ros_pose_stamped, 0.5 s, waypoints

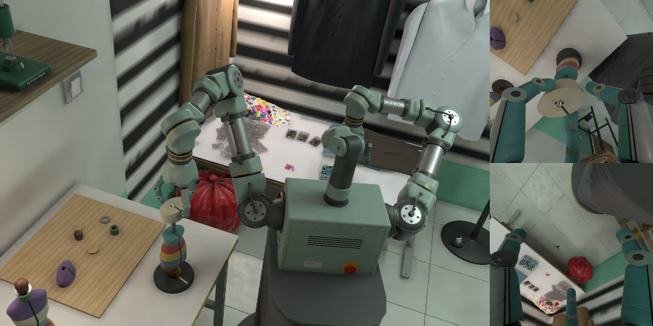R 380 -95 170, 0 0 -100, 0 100 0, 142, tips 0 -82 147, 71 41 147, -71 41 147. L -35 423 290, -2 2 -100, 80 -60 -3, 57, tips 0 34 145, 34 -17 146, -35 -17 146. Base. Camera -988 294 1191, 79 -3 -62, 3 -100 8
right_pose: {position: {x: 0.3803, y: -0.0950, z: 0.1696}, orientation: {x: 0.000, y: -1.000, z: 0.000, w: 0.001}}
right_gripper: {position: 0.1421}
right_thumb: {thumb_x: 0.0000, thumb_y: -0.0818, thumb_z: 0.1467}
right_index: {index_x: 0.0707, index_y: 0.0408, index_z: 0.1467}
right_middle: {middle_x: -0.0707, middle_y: 0.0408, middle_z: 0.1467}
left_pose: {position: {x: -0.0351, y: 0.4229, z: 0.2898}, orientation: {x: -0.894, y: -0.448, z: 0.006, w: 0.013}}
left_gripper: {position: 0.0574}
left_thumb: {thumb_x: 0.0000, thumb_y: 0.0337, thumb_z: 0.1449}
left_index: {index_x: 0.0341, index_y: -0.0168, index_z: 0.1463}
left_middle: {middle_x: -0.0347, middle_y: -0.0166, middle_z: 0.1464}
base: {forward: 0.0000, left: 0.0000, turn_left: 0.000}

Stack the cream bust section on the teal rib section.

right_pose: {position: {x: 0.3806, y: -0.0950, z: 0.1692}, orientation: {x: 0.000, y: -1.000, z: 0.000, w: 0.000}}
left_pose: {position: {x: -0.0348, y: 0.4235, z: 0.2292}, orientation: {x: -0.894, y: -0.448, z: 0.006, w: 0.014}}
left_gripper: {position: 0.0430}
left_thumb: {thumb_x: 0.0000, thumb_y: 0.0344, thumb_z: 0.1456}
left_index: {index_x: 0.0258, index_y: -0.0149, index_z: 0.1444}
left_middle: {middle_x: -0.0256, middle_y: -0.0149, middle_z: 0.1448}
base: {forward: 0.0000, left: 0.0001, turn_left: -0.001}
